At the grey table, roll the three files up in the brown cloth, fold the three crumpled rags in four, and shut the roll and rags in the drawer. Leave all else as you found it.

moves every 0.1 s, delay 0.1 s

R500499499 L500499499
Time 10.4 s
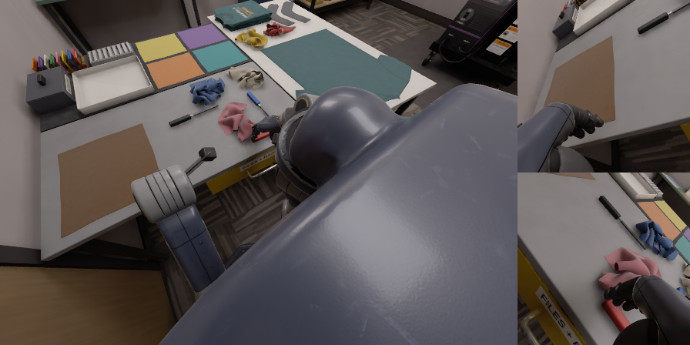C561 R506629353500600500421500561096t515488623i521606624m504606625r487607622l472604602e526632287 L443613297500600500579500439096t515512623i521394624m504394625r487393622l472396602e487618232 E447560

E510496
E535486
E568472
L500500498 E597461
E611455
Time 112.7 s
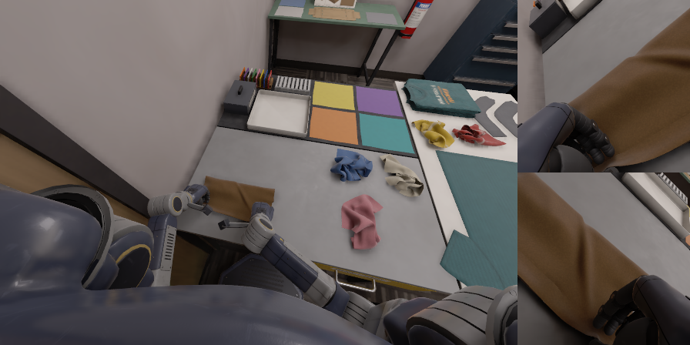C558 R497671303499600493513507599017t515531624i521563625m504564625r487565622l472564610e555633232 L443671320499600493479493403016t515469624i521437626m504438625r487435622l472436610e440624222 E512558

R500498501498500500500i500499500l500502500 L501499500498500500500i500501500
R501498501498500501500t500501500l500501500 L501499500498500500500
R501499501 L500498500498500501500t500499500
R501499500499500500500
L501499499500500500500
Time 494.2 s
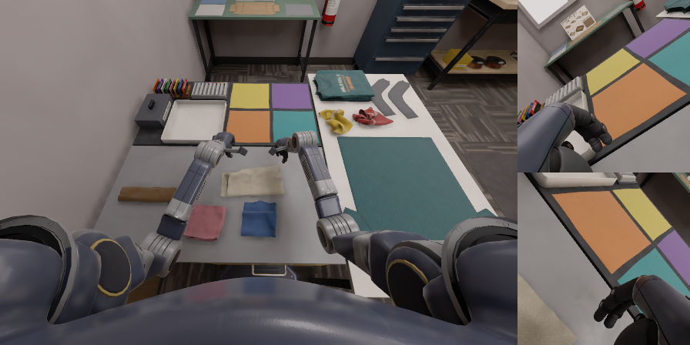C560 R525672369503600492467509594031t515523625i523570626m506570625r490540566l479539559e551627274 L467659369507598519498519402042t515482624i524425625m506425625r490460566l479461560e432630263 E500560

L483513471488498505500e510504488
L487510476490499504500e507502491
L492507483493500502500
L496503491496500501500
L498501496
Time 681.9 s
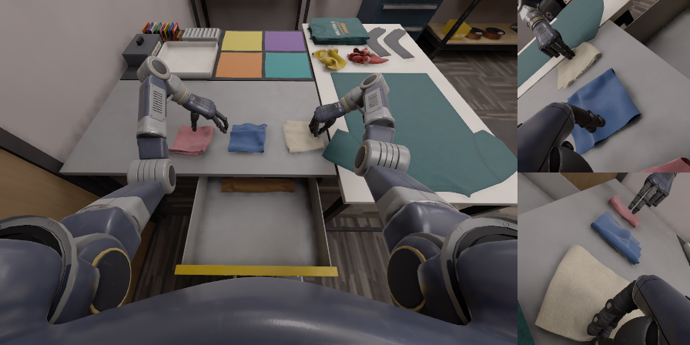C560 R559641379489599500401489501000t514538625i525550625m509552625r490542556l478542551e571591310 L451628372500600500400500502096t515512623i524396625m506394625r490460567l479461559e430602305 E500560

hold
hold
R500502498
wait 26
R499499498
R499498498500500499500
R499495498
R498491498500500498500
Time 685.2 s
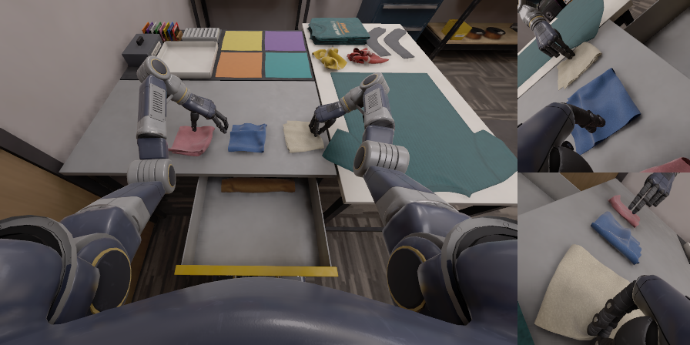C560 R558641378490599500401490501000t514538625i525549625m509552625r490543556l478542551e570592309 L451628372500600500400500502096t515512623i524396625m506394625r490460567l479461559e430602305 E500560

R498490498
R498490498501500499500
R499490499501500499500
R498490499500500499500
R498490498500500498500
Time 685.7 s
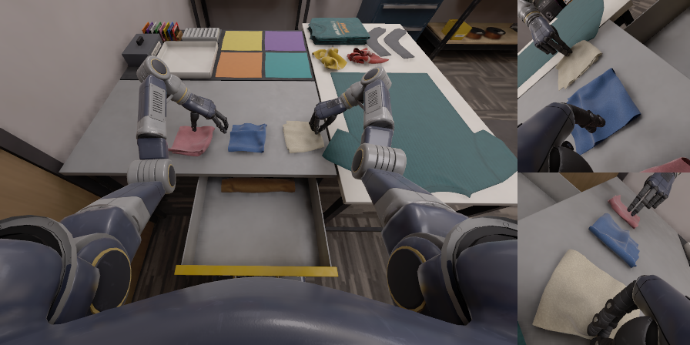C560 R558636378492600500400492501000t514538625i525549625m509552625r490543556l478542551e570593308 L451628372500600500400500502096t515512623i524396625m506394625r490460567l479461559e430602305 E500560

R498491498
R499493498
R499494499500499499500
hold
R499498499500500500500
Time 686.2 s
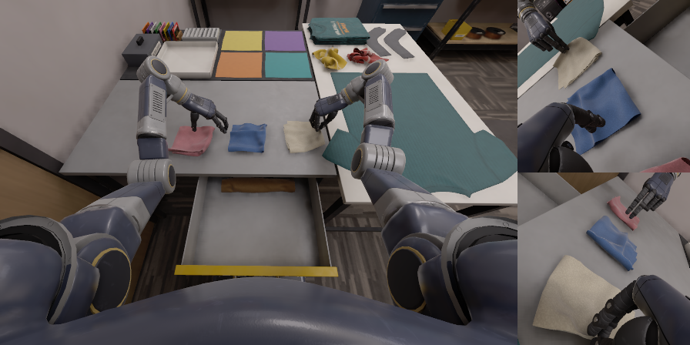C560 R557632378495600500400495500000t514538625i525549625m509552625r490543556l478542551e569593309 L451628372500600500400500502096t515512623i524396625m506394625r490460567l479461559e430602305 E500560

R500499498
hold
hold
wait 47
R498496499
R496493499500500499500
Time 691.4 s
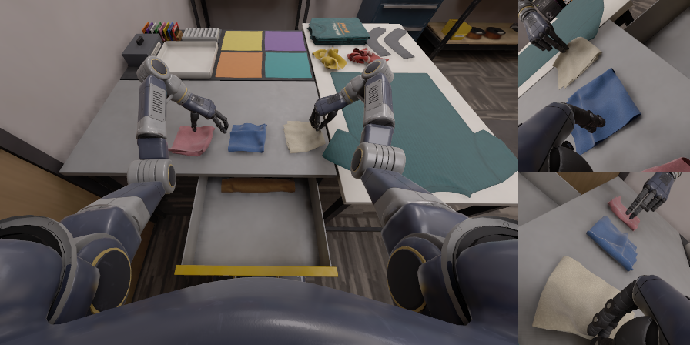C560 R557632378495600500400495500000t514538625i525549625m509552625r490543556l478542551e569593309 L451628372500600500400500502096t515512623i524396625m506394625r490460567l479461559e430602305 E500560

R494490498500500498500
R493488498500500498500
R493487498500500498500
R492487498
R492487498500500498500
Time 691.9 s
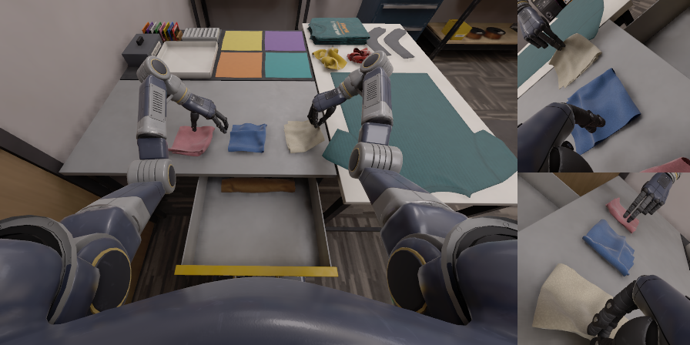C560 R555627378498600500400498500000t514538625i525549625m509552625r490543556l478542551e568593309 L451628372500600500400500502096t515512623i524396625m506394625r490460567l479461559e430602305 E500560

R492487499500500498500
R491488499
R491489498500500499500
R490489498500500498500
R490488498
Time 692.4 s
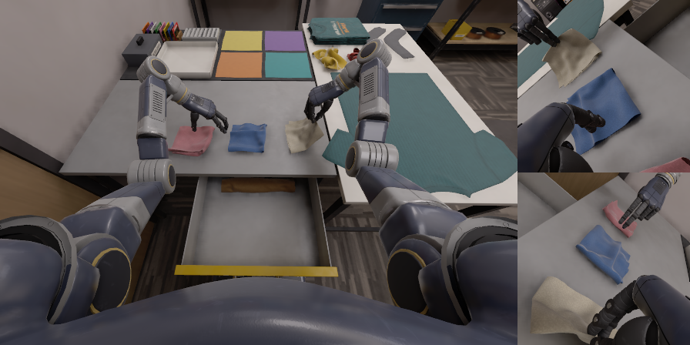C560 R550620378501600500400501500000t514538625i525549625m509552625r490543556l478542551e565592310 L451628372500600500400500502096t515512623i524396625m506394625r490460567l479461559e430602305 E500560

R490489498500500499500
R490489498500500499500
R492491498500500499500
R494494499
R497496499
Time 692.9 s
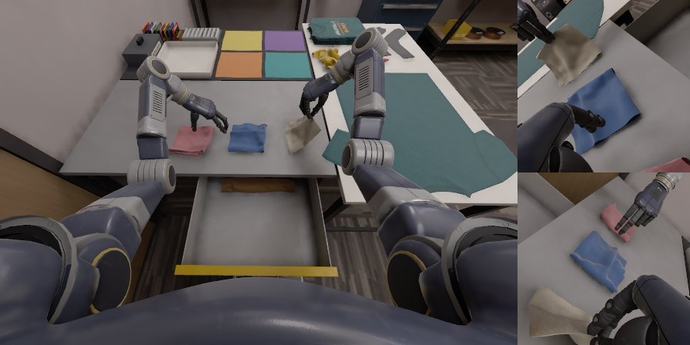C560 R545615377503600500400503500000t514538625i525549625m509552625r490543556l478542551e563591311 L451628372500600500400500502096t515512623i524396625m506394625r490460567l479461559e430602305 E500560

hold
hold
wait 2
R500500499
R501500499
R501500499
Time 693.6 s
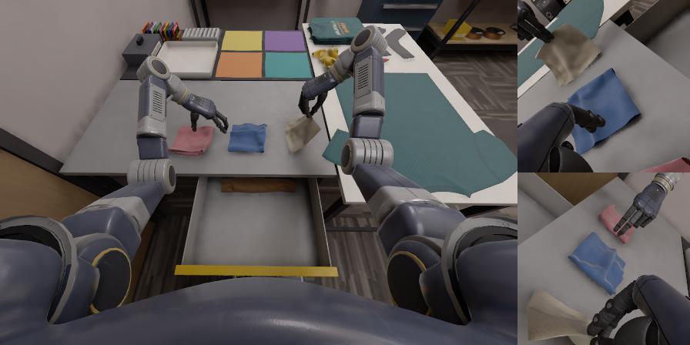C560 R544614378503600500400503500000t514538625i525549625m509552625r490543556l478542551e562591312 L451628372500600500400500502096t515512623i524396625m506394625r490460567l479461559e430602305 E500560

hold
hold
R500499499
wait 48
R499498498
R497496498
R495494498
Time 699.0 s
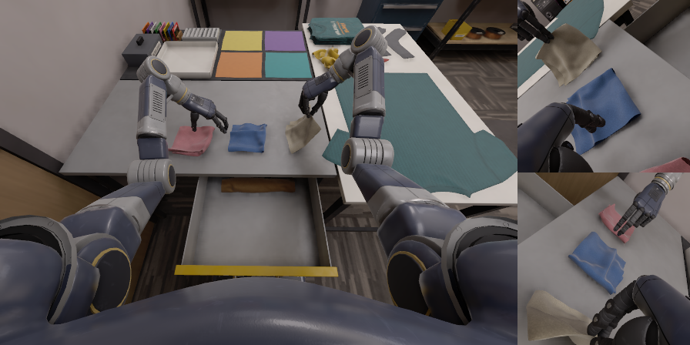C560 R544614378503600500400503500000t514538625i525549625m509552625r490543556l478542551e562591312 L451628372500600500400500502096t515512623i524396625m506394625r490460567l479461559e430602305 E500560

R494491497500500501500
R492489497
R491488497500500501500
R491487496500500501500
R491488495500500501500
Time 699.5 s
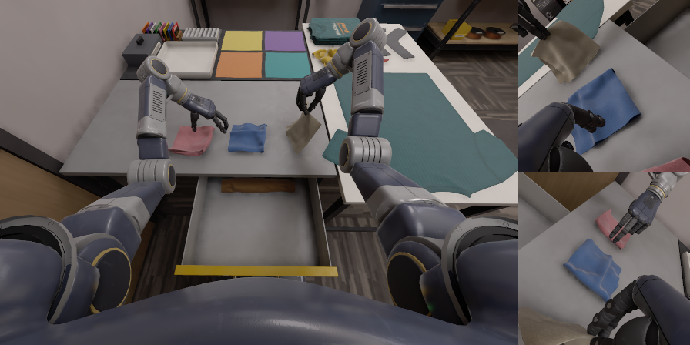C560 R540609377502600500400502500000t514538625i525549625m509552625r490543556l478542551e561590312 L451628372500600500400500502096t515512623i524396625m506394625r490460567l479461559e430602305 E500560

R491489492500500501500
R491490489
R491491486500500501500
R491491484e503508495
R491492481e512508494
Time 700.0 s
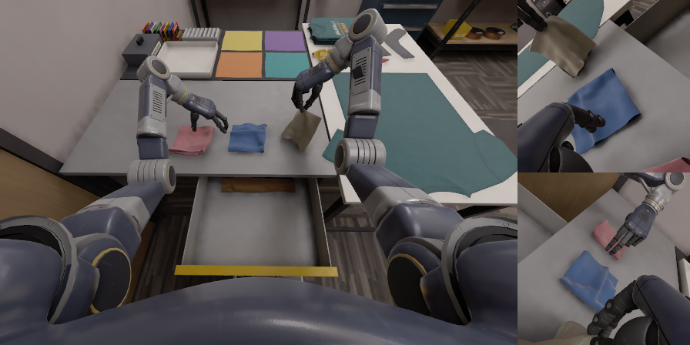C560 R535604372500600500400500500000t514538625i525549625m509552625r490543556l478542551e558592312 L451628372500600500400500502096t515512623i524396625m506394625r490460567l479461559e430602305 E500560

R492493480e515508493
R492495479e514508492
R493496478e513509492
R494498476e513510491
R495499475e512510490
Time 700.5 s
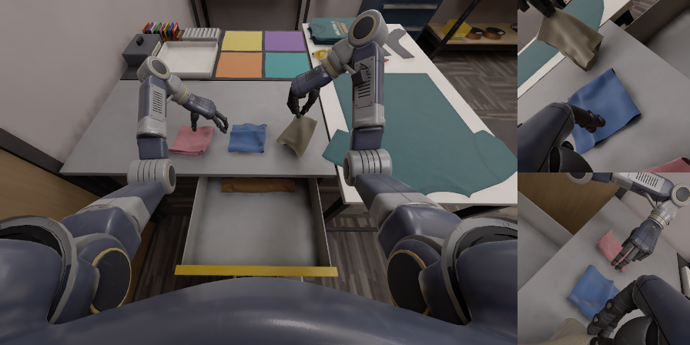C560 R530601362501600501400500500000t514538625i525549625m509552625r490543556l478542551e565597307 L451628372500600500400500502096t515512623i524396625m506394625r490460567l479461559e430602305 E500560

R495500474e511510489
R495500473e510510489
R495500473e510510489
R495500473e509509489
R495500473e508509489
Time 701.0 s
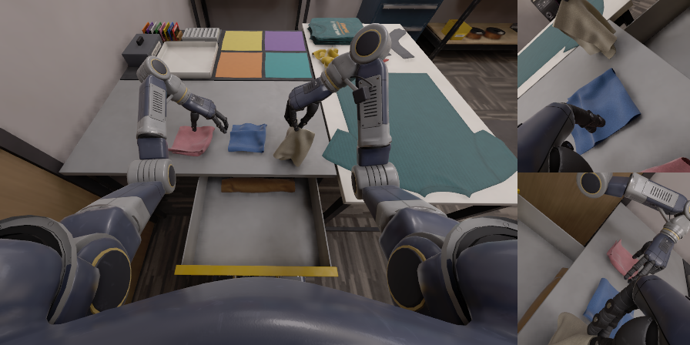C560 R527601348500600501400500501000t514538625i525549625m509552625r490543556l478542551e571603301 L451628372500600500400500502096t515512623i524396625m506394625r490460567l479461559e430602305 E500560

R496500473e507508490
R496501473e506508490
R495501474e506507490
R495500474e506506490
R496500474e507505490
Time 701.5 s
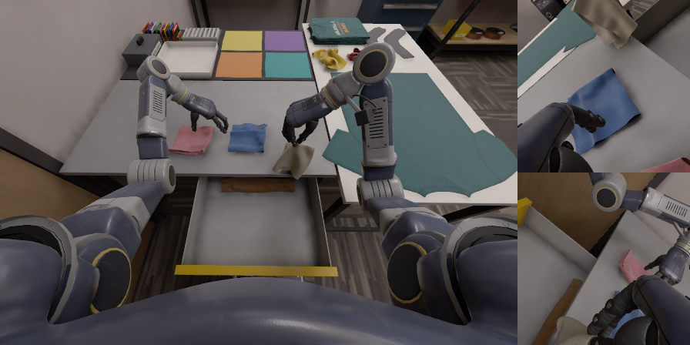C560 R524601333500600501400500500000t514538625i525549625m509552625r490543556l478542551e575608295 L451628372500600500400500502096t515512623i524396625m506394625r490460567l479461559e430602305 E500560

R496500473e510504490
R495501473e512503491
R495503475e511503490
R496505477e511503488
R496509479e511504486
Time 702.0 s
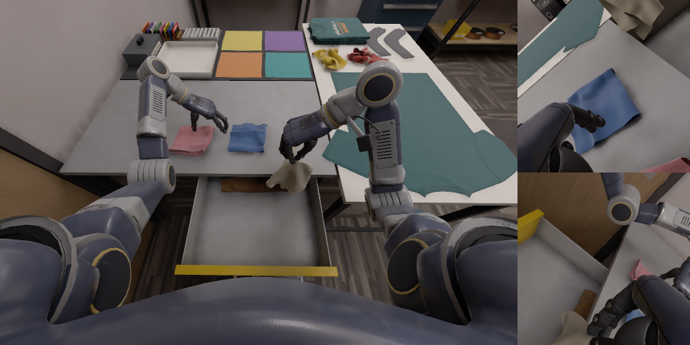C560 R522602319500600501400500500000t514538625i525549625m509552625r490543556l478542551e581610289 L451628372500600500400500502096t515512623i524396625m506394625r490460567l479461559e430602305 E500560

R496513481e510506484
R496516483e509507482
R497517485e509507481
R497516487e509505483
R497513489e509503485
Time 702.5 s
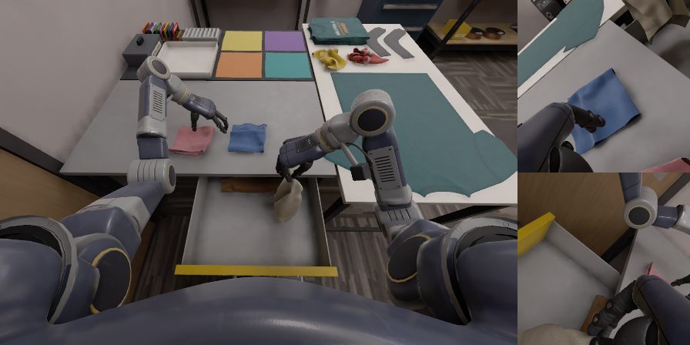C560 R520610309500600500400500500000t514538625i525549625m509552625r490543556l478542551e586614280 L451628372500600500400500502096t515512623i524396625m506394625r490460567l479461559e430602305 E500560

R498509491e507501489
R499506494e506499494
hold
R500500499
hold
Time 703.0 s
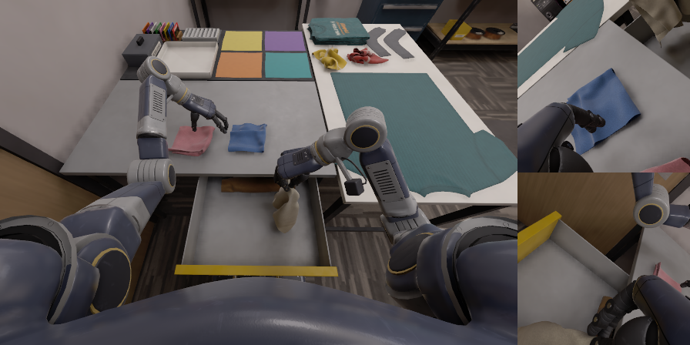C560 R519615306500600500400500500000t514538625i525549625m509552625r490543556l478542551e590614274 L451628372500600500400500502096t515512623i524396625m506394625r490460567l479461559e430602305 E500560

hold
hold
hold
hold
hold
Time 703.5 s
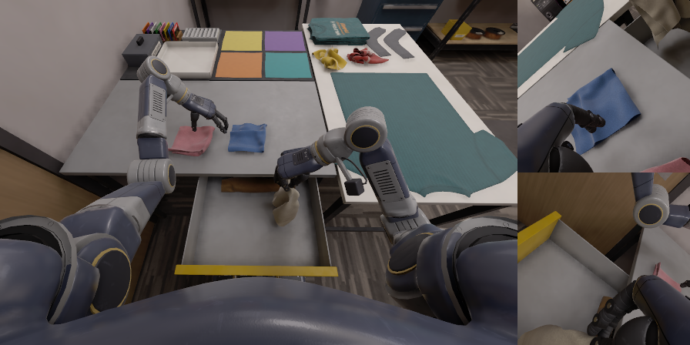C560 R519615306500600500400500500000t514538625i525549625m509552625r490543556l478542551e589614274 L451628372500600500400500502096t515512623i524396625m506394625r490460567l479461559e430602305 E500560

hold
hold
hold
hold
hold
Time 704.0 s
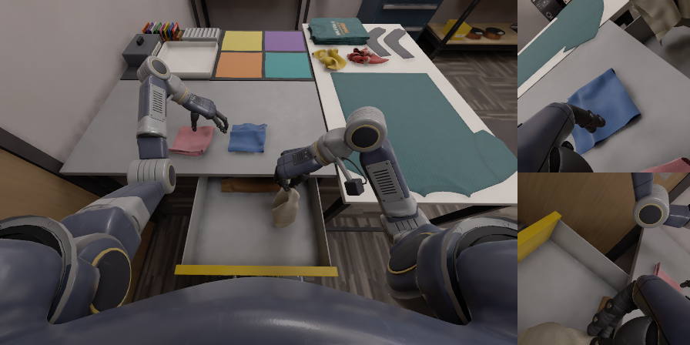C560 R519615306500600500400500500000t514538625i525549625m509552625r490543556l478542551e589614274 L451628372500600500400500502096t515512623i524396625m506394625r490460567l479461559e430602305 E500560

hold
hold
hold
hold
hold
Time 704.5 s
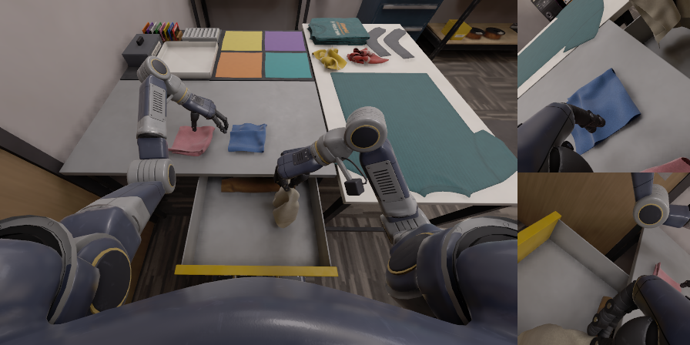C560 R519615306500600500400500500000t514538625i525549625m509552625r490543556l478542551e589614274 L451628372500600500400500502096t515512623i524396625m506394625r490460567l479461559e430602305 E500560

hold
hold
hold
hold
hold
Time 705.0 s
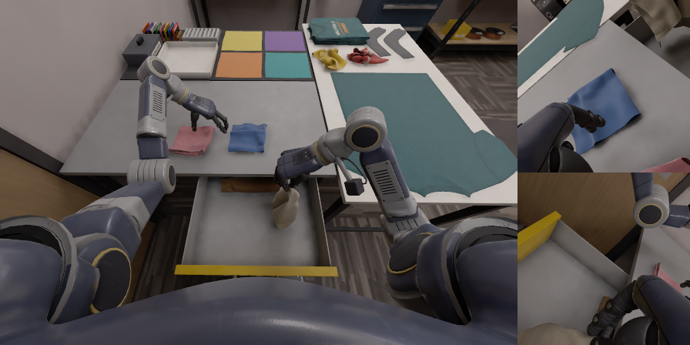C560 R519615306500600500400500500000t514538625i525549625m509552625r490543556l478542551e589614274 L451628372500600500400500502096t515512623i524396625m506394625r490460567l479461559e430602305 E500560

hold
hold
hold
hold
hold
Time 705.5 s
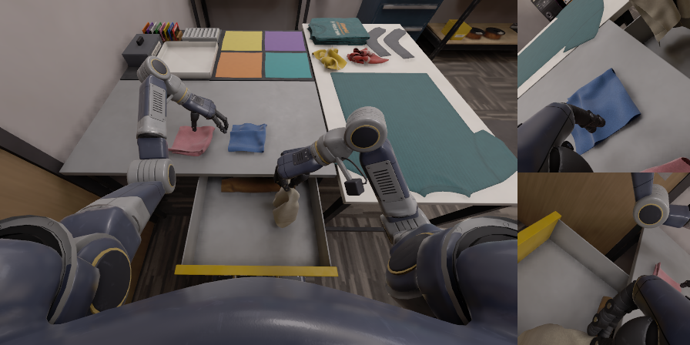C560 R519615306500600500400500500000t514538625i525549625m509552625r490543556l478542551e589614274 L451628372500600500400500502096t515512623i524396625m506394625r490460567l479461559e430602305 E500560

hold
hold
hold
hold
hold
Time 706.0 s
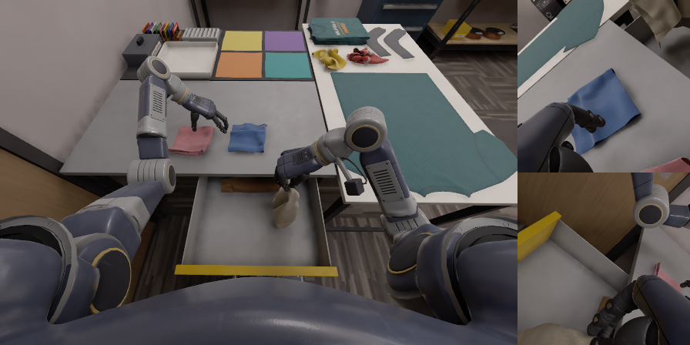C560 R519615306500600500400500500000t514538625i525549625m509552625r490543556l478542551e589614274 L451628372500600500400500502096t515512623i524396625m506394625r490460567l479461559e430602305 E500560

hold
hold
hold
hold
hold
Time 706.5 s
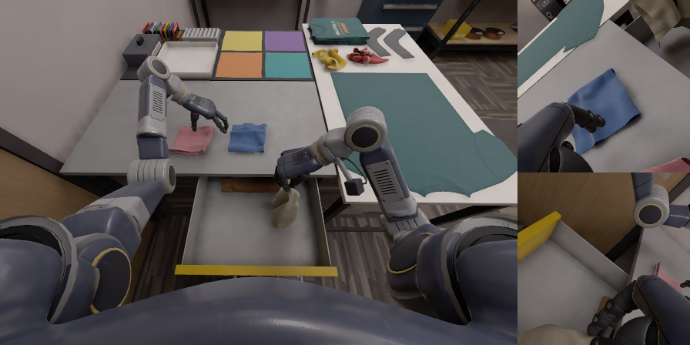C560 R519615306500600500400500500000t514538625i525549625m509552625r490543556l478542551e589614274 L451628372500600500400500502096t515512623i524396625m506394625r490460567l479461559e430602305 E500560

hold
hold
hold
hold
hold
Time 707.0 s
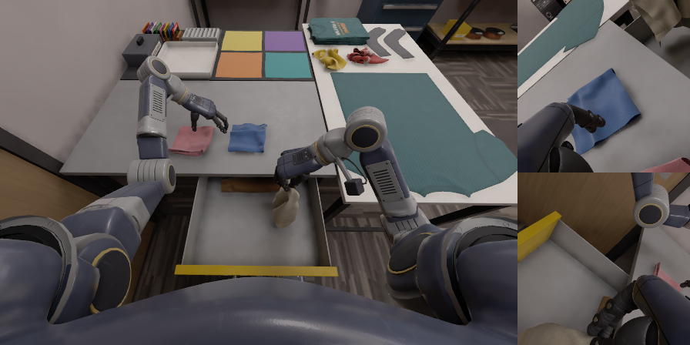C560 R519615306500600500400500500000t514538625i525549625m509552625r490543556l478542551e589614274 L451628372500600500400500502096t515512623i524396625m506394625r490460567l479461559e430602305 E500560

hold
hold
hold
hold
hold
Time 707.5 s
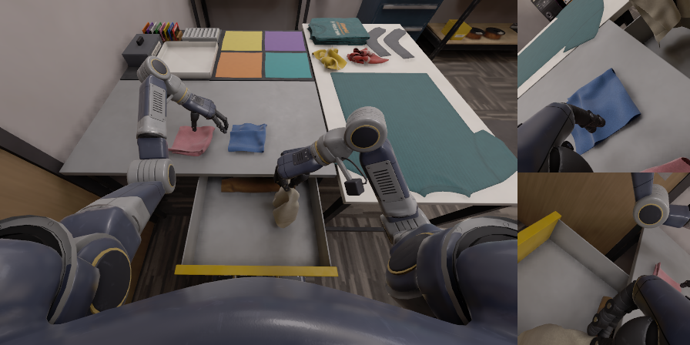C560 R519615306500600500400500500000t514538625i525549625m509552625r490543556l478542551e589614274 L451628372500600500400500502096t515512623i524396625m506394625r490460567l479461559e430602305 E500560

hold
hold
hold
hold
hold
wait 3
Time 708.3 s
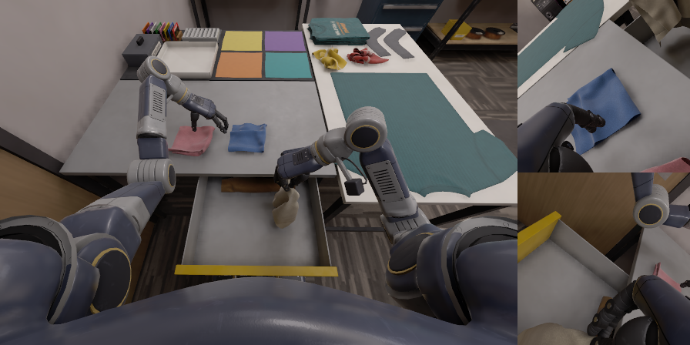C560 R519615306500600500400500500000t514538625i525549625m509552625r490543556l478542551e589614274 L451628372500600500400500502096t515512623i524396625m506394625r490460567l479461559e430602305 E500560

hold
hold
hold
hold
hold
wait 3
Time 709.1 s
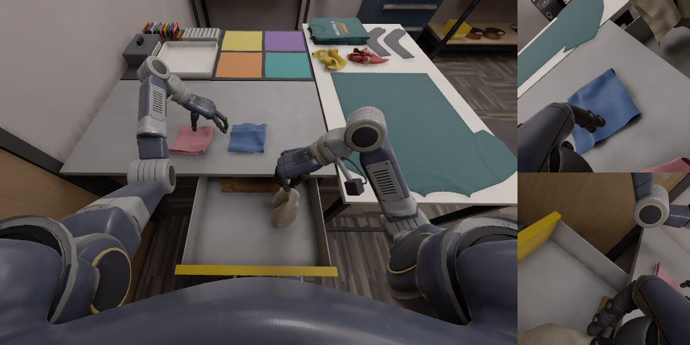C560 R519615306500600500400500500000t514538625i525549625m509552625r490543556l478542551e589614274 L451628372500600500400500502096t515512623i524396625m506394625r490460567l479461559e430602305 E500560

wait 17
R500498499 L500497499
R500492499e500492500 L500492499e500492501
R500484499e500484500 L500484499e500483500
R500478499e501478501 L500478498e500478501
R500474498e501476505 L500473498e500477502
R500476499e500478504 L500476499e500478502
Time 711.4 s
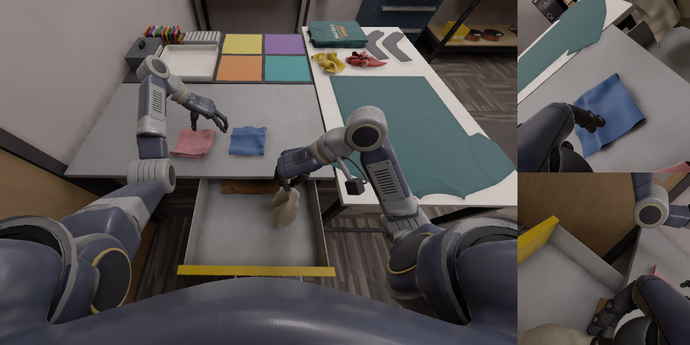C560 R519614306500600500400500500000t514538625i525549625m509552625r490543556l478542551e590614275 L451628372500600500400500502096t515512623i524396625m506394625r490460567l479461559e430602305 E500560

R500479499e500479502 L500479499e500479501
R500481499e500480500 L500481499e500479501
R500481499e500480500 L500480499e500479501
R500480499e500481500 L500480499e500479501
R500480499e499481500 L500480499e500479501
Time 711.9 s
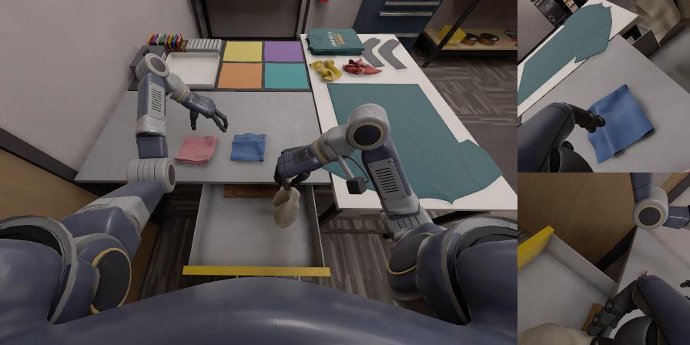C560 R519613306500600500400500500000t514538625i525549625m509552625r490543556l478542551e590613276 L451627372500600500400500502096t515512623i524396625m506394625r490460567l479461559e430601306 E500560

R500484499e499483497 L500484499e500480500
R500491499e499489495 L500491499e500486499
hold
hold
hold
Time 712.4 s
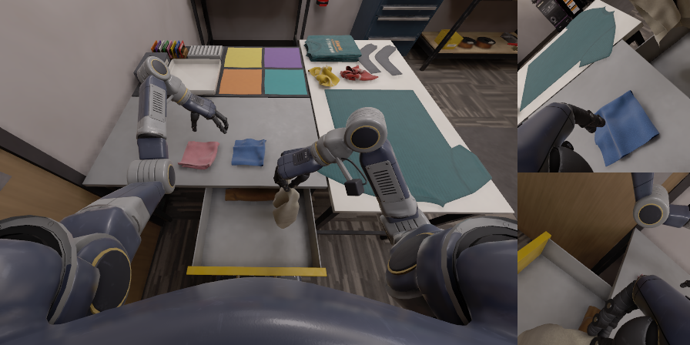C560 R519615306500600500400500500000t514538625i525549625m509552625r490543556l478542551e589615274 L451629372500600500400500502096t515512623i524396625m506394625r490460567l479461559e430602305 E500560

hold
hold
hold
hold
hold
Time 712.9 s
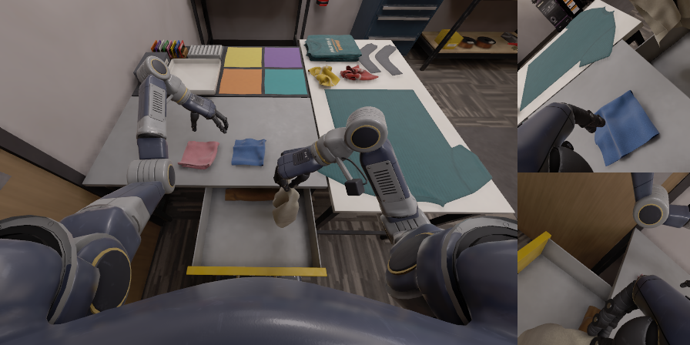C560 R519615306500600500400500500000t514538625i525549625m509552625r490543556l478542551e590614274 L451628372500600500400500502096t515512623i524396625m506394625r490460567l479461559e430602305 E500560

hold
R500500499
hold
hold
R501497499501500500500
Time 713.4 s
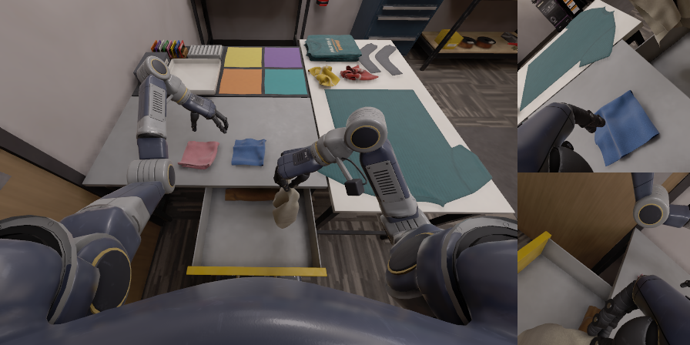C560 R519615306500600500400500500000t514538625i525549625m509552625r490543556l478542551e590614274 L451628372500600500400500502096t515512623i524396625m506394625r490460567l479461559e430602305 E500560

R502493499503500500500
R503488500505500500500e511489505
R505484500506500500500e517483507
R507481500508500500500e515484507
R508478501509501500500
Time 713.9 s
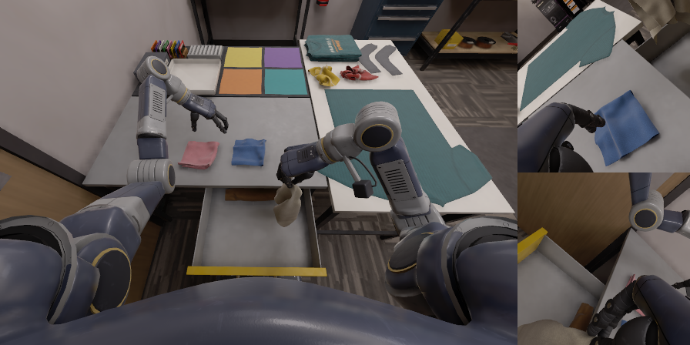C560 R520609306500600508400500500000t514538625i525549625m509552625r490543556l478542551e594610276 L451628372500600500400500502096t515512623i524396625m506394625r490460567l479461559e430602305 E500560

R508478501509500500500
R508479503509500500500
R507483508507500500500
R506487514505500500500
R506492519503500500500
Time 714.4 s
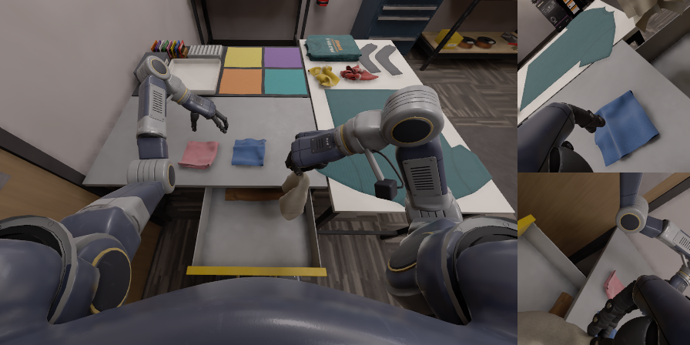C560 R525598310500597524400500501000t514538625i525549625m509552626r490543556l478542551e598603280 L451628372500600500400500502096t515512623i524396625m506394625r490460567l479461559e430602305 E500560

R506496523
R505498525
R505498526
R505498526
R505498526e501491508
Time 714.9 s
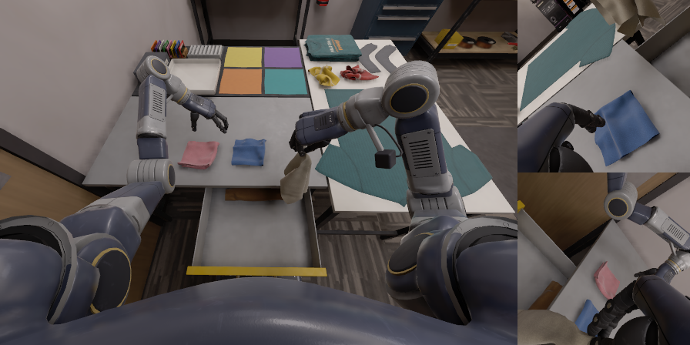C560 R528596324500597525400500501000t514538625i525549625m509552626r490543556l478542551e599600283 L451628372500600500400500502096t515512623i524396625m506394625r490460567l479461559e430602305 E500560

R505498526
R505498526
R505498526
R505498526
R505498526
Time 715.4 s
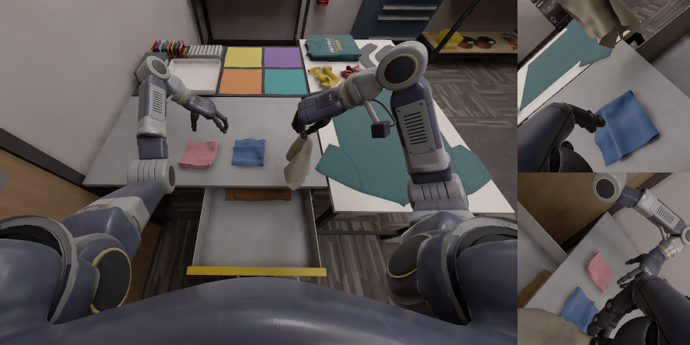C560 R531596339500597525400500501000t514538625i525549625m509552626r490543556l478542551e598596288 L451628372500600500400500502096t515512623i524396625m506394625r490460567l479461559e430602305 E500560

R505498526
R505498526
R505497526
R505498523e498488510
R504498519
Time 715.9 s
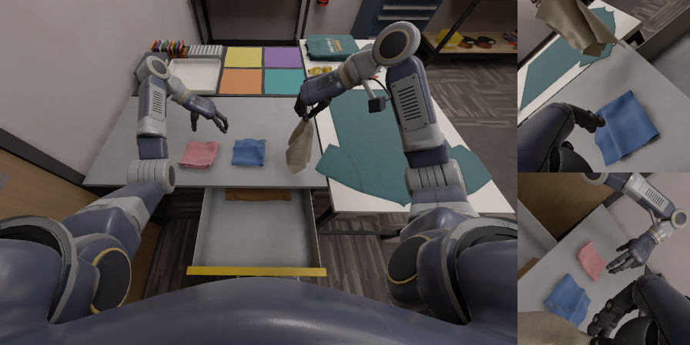C560 R534595354500597525400500501000t514538625i525549625m509552626r490543556l478542551e596591295 L451628372500600500400500502096t515512623i524396625m506394625r490460567l479461559e430602305 E500560

R502498513
R501499507
R501499502
R500499500
hold
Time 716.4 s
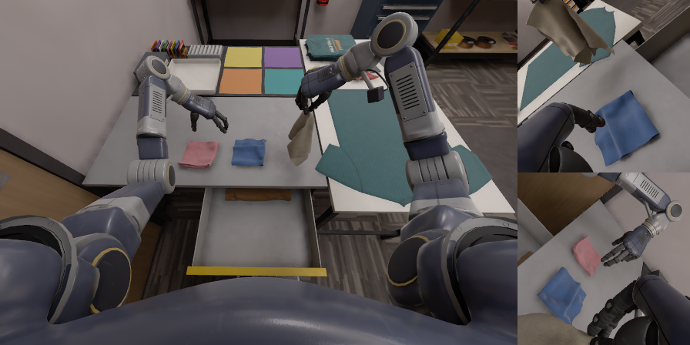C560 R535595360500597526400500501000t514538625i525549625m509552626r490543556l478542551e595587297 L451628372500600500400500502096t515512623i524396625m506394625r490460567l479461559e430602305 E500560

hold
hold
hold
hold
hold
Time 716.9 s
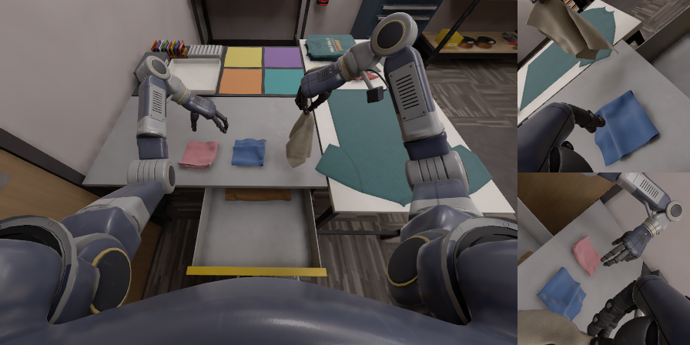C560 R535595360500597526400500501000t514538625i525549625m509552626r490543556l478542551e595587297 L451628372500600500400500502096t515512623i524396625m506394625r490460567l479461559e430602305 E500560

hold
hold
hold
hold
hold
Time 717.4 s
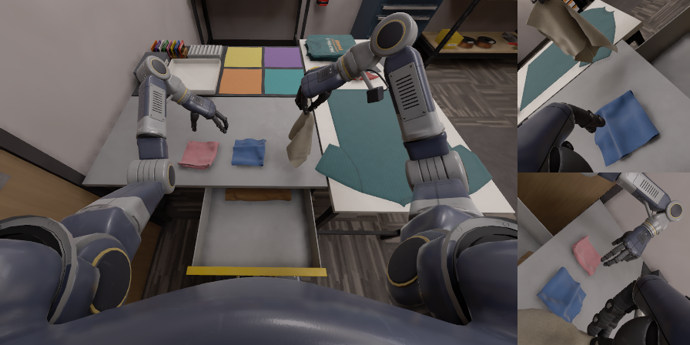C560 R535595360500597526400500501000t514538625i525549625m509552626r490543556l478542551e595587297 L451628372500600500400500502096t515512623i524396625m506394625r490460567l479461559e430602305 E500560

hold
hold
hold
hold
hold
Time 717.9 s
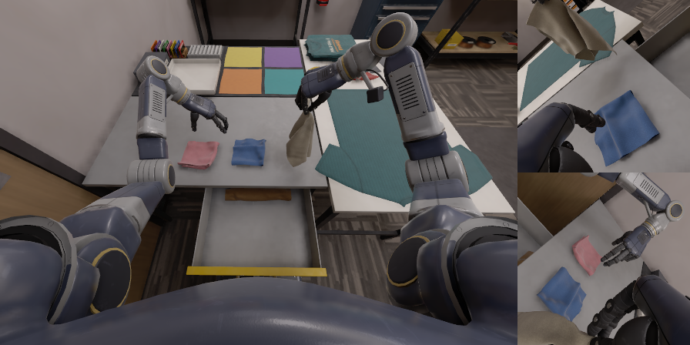C560 R535595360500597526400500501000t514538625i525549625m509552626r490543556l478542551e595587297 L451628372500600500400500502096t515512623i524396625m506394625r490460567l479461559e430602305 E500560

hold
hold
hold
hold
hold
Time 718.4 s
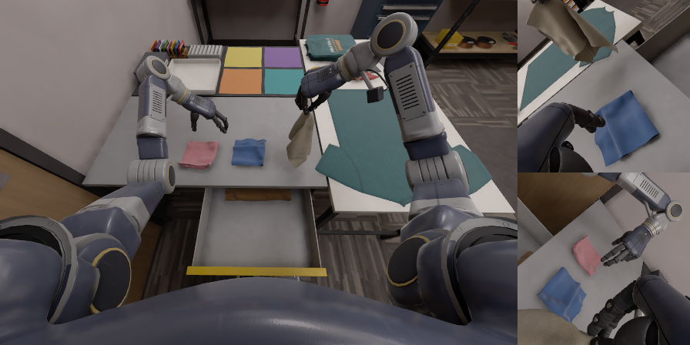C560 R535595360500597526400500501000t514538625i525549625m509552626r490543556l478542551e595587297 L451628372500600500400500502096t515512623i524396625m506394625r490460567l479461559e430602305 E500560

hold
hold
hold
hold
hold
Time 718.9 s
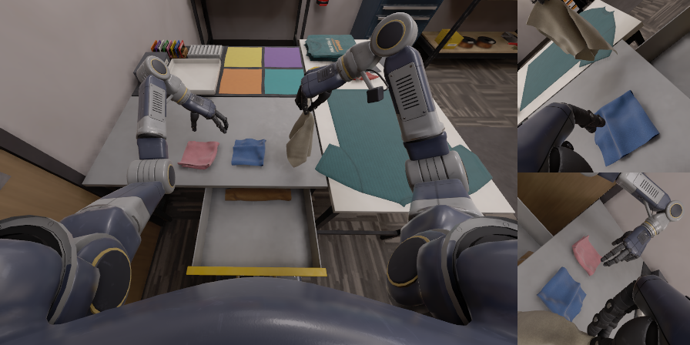C560 R535595360500597526400500501000t514538625i525549625m509552626r490543556l478542551e595587297 L451628372500600500400500502096t515512623i524396625m506394625r490460567l479461559e430602305 E500560

hold
hold
hold
hold
hold
